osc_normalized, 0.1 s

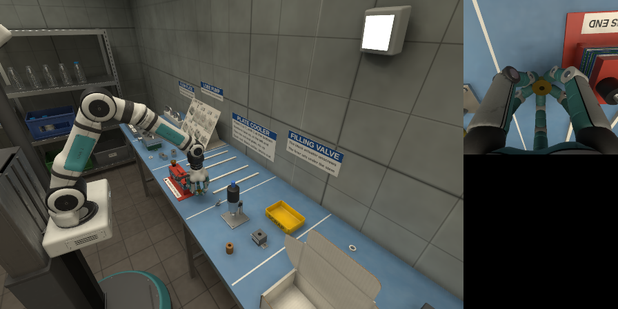R 563 30 50, 0 0 -100, 74 68 0, 25, tips 0 -20 146, 20 -7 146, 11 18 146, -12 16 145, -17 -6 145. Base. Camera 323 -829 786, 38 77 -51, 90 -44 0

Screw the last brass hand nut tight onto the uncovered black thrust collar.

[0.000, 0.000, 0.054, 0.000, 0.000, 0.000, 0.88, 0.000, 0.013, -0.013, -0.019, 0.006, -0.019, -0.013, -0.019, -0.019, 0.013, -0.013, -0.019, 0.013, 0.006, -0.019, 0.000, 0.000, 0.000]
